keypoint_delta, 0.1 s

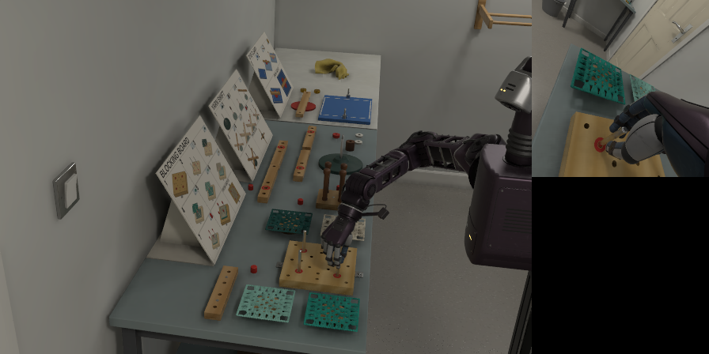R 211 923 1384, 0 100 0, -64 0 -77, 11, tips 13 27 105, 20 50 106, 5 51 105, -8 34 56, -18 33 50. Base. Camera 991, 1 44 90, 100 -3 0

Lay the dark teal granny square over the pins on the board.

R500492500496501496503501504t500504499i500497499m500498499r500500498l500500498 B500500500
